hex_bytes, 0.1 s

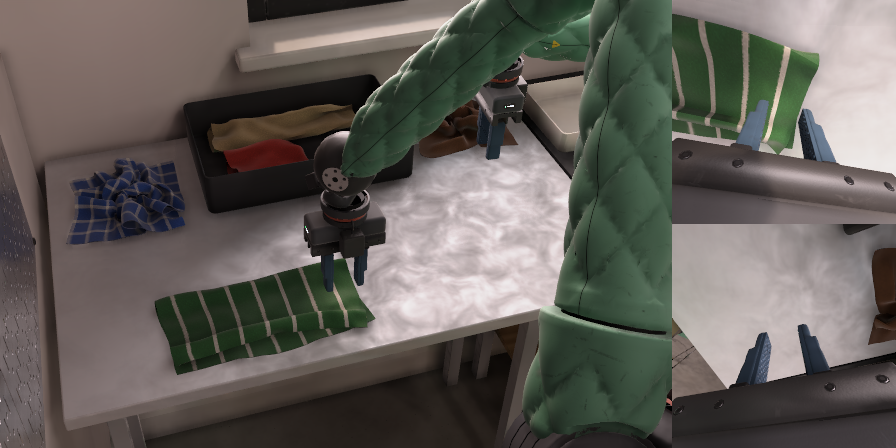R 243 800 1111, 0 100 -1, -21 1 98, 33. L 11 910 917, -1 100 -6, 96 3 29, 37. Camera 943, 0 66 75, 100 0 0

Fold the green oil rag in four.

7D18377FE80B802850B3A80580F821800800800AA2
